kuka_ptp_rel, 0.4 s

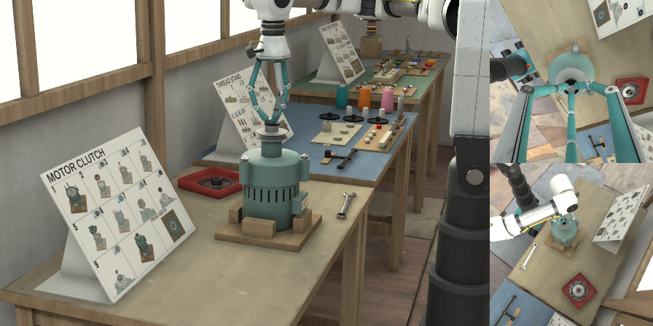R joints 89 53 -85 104 -90 94 -73, 479 -196 300, -1 0 -100, 56 -83 -1, 12, tips 0 -13 199, 12 6 199, -10 6 199. Torso joints 406. Base. Camera 59 1417 696, 28 -91 -29, -96 -29 1

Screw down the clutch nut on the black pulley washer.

PTP_REL {A1 -0.28, A2 0.10, A3 0.11, A4 -0.01, A5 -0.14, A6 -0.28, A7 44.61}
GRIP(0.0)
SET_torso({t1 1.3})
